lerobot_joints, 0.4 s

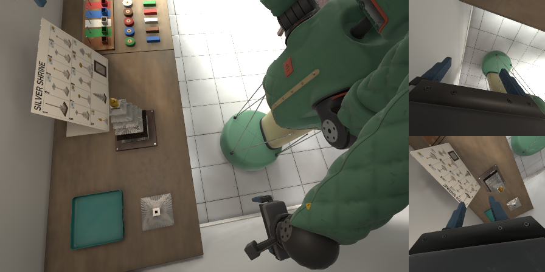R joints 125 24 -105 66 -62 103 157, 904 -141 559, 0 0 -100, -90 44 0, 53. L joints 168 -12 140 137 25 43 122, 443 454 330, -1 0 -100, 0 -100 0, 110. Torso joints 579. Base. Camera 635 337 880, -14 -28 -95, -97 21 9
{"right_j1.pos": 124.6, "right_j2.pos": 24.0, "right_j3.pos": -104.5, "right_j4.pos": 65.7, "right_j5.pos": -62.0, "right_j6.pos": 102.6, "right_j7.pos": 156.8, "right_grip.pos": 48, "left_j1.pos": 167.9, "left_j2.pos": -11.6, "left_j3.pos": 140.0, "left_j4.pos": 137.5, "left_j5.pos": 25.3, "left_j6.pos": 42.8, "left_j7.pos": 122.5, "left_grip.pos": 100, "t1.pos": 579.2, "forward.pos": 0.0, "left.pos": 0.0, "turn_left.pos": 0.0}

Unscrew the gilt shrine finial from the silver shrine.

{"right_j1.pos": 123.7, "right_j2.pos": 23.1, "right_j3.pos": -104.8, "right_j4.pos": 63.7, "right_j5.pos": -62.3, "right_j6.pos": 102.7, "right_j7.pos": 155.5, "right_grip.pos": 48, "left_j1.pos": 166.7, "left_j2.pos": -11.4, "left_j3.pos": 140.6, "left_j4.pos": 136.6, "left_j5.pos": 25.7, "left_j6.pos": 42.9, "left_j7.pos": 123.0, "left_grip.pos": 100, "t1.pos": 579.3, "forward.pos": -75.9, "left.pos": -24.7, "turn_left.pos": 9.3}
